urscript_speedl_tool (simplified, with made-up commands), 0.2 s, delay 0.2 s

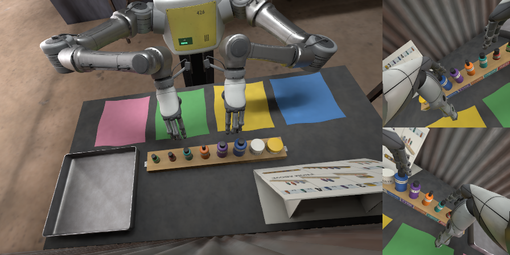R -110 587 359, 8 100 0, 7 0 -100, 104, tips 9 -10 133, 25 109 136, 7 113 136, -11 112 132. L 60 587 370, -8 100 -1, -7 0 100, 104, tips 9 10 133, 25 -112 135, 7 -113 136, -11 -113 132. Base. Camera 759, -11 86 49, 99 12 0

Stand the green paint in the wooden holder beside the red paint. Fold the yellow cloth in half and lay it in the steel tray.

right: speedl(in_tool([0.011, -0.008, -0.005, -0.01, -0.01, 0.00]), a=5)
right: rq_move(1)
right: set_thumb([0.000, 0.000, 0.000])
right: set_index([0.000, 0.000, 0.000])
right: set_middle([0.000, 0.000, 0.000])
right: set_ring([0.000, 0.000, 0.000])
left: speedl(in_tool([-0.010, 0.008, -0.005, 0.01, 0.01, 0.00]), a=5)
left: rq_move(1)
left: set_thumb([0.000, 0.000, 0.000])
left: set_index([0.000, 0.000, 0.000])
left: set_middle([0.000, 0.000, 0.000])
left: set_ring([0.000, 0.000, 0.000])
set_base([-0.117, 0.137, -0.01])
